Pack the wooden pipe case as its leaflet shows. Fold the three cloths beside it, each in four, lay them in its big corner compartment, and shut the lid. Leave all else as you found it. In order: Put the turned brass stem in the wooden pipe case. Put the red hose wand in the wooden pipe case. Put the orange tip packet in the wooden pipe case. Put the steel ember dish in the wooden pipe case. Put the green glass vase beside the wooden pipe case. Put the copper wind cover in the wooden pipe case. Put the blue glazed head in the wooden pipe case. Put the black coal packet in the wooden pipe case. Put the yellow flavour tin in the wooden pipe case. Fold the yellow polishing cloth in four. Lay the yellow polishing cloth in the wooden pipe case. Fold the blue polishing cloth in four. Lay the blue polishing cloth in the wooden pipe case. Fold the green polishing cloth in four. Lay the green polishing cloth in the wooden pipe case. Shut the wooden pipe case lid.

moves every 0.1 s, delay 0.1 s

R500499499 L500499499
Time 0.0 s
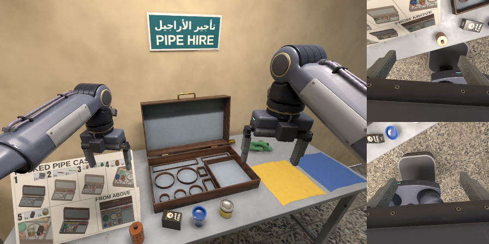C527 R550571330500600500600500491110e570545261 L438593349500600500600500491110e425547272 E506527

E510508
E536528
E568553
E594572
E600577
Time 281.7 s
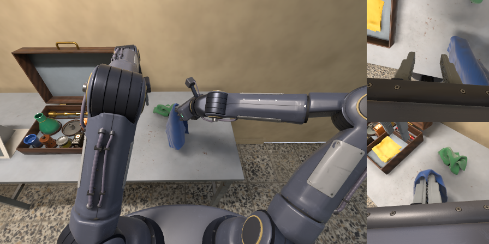C552 R489625363445564553569500572002e589562302 L449634376500600500598500519044e467552303 E500552

L485499490506509499500e493489489
L480501488507511500500e489487486
L476501486508513500500e482484483
L475501485509515500500e476482481
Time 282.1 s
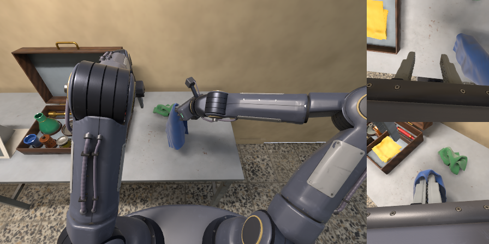C552 R489625363445564553569500572002e589562302 L441634372501599510600499503044e461545296 E500552

L476500484510516499500e473483480
L479501485510515498500
R500499499 L482502486510515497500
L487503487510515497500
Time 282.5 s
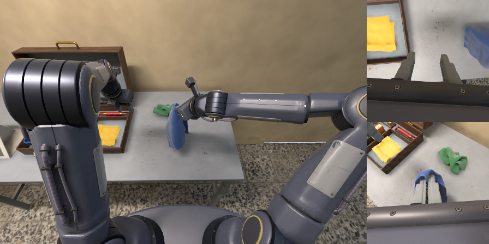C552 R489625363445564553569500572002e589562302 L433635367506597522599497484044e453540290 E500552

L491503487509515496500
L494503488509515495500
L496503489510514494500
L497503489510514493500
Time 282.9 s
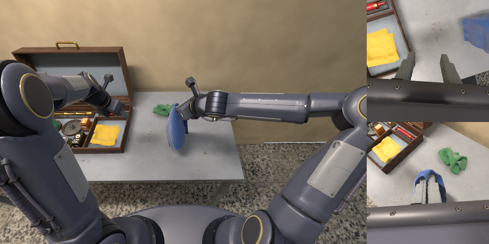C552 R489625363445564553569500572002e590562302 L430637362520592533592495460044e436536281 E500552

L499504488509514493500
L499504488509514493500
L501504489509514493500
L501503489510515493500
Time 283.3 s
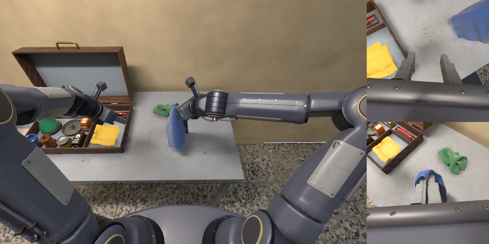C552 R489625363445564553569500572002e590562303 L429638358534586539583493444044e427537277 E500552

L502503489510515493500
L502503488510514493500
L502504488509514493500
L502504488509514493500
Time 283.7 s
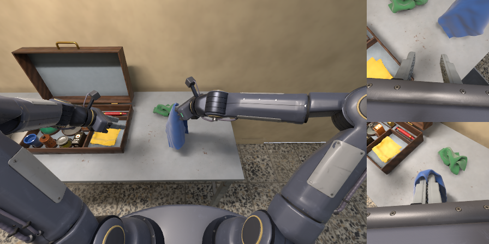C552 R489625363445564553569500572002e590562303 L430640353552574542567494426044e418540277 E500552

L501503489509513494500
L501502490508511494500
L501501492506509495500
L501501493505508496500
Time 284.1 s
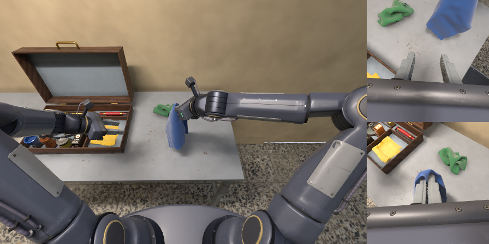C552 R489625363445564553569500572002e590562303 L431641349564566540555498417044e415542280 E500552

L501501494504506497500
L501501495503504498500
hold
hold
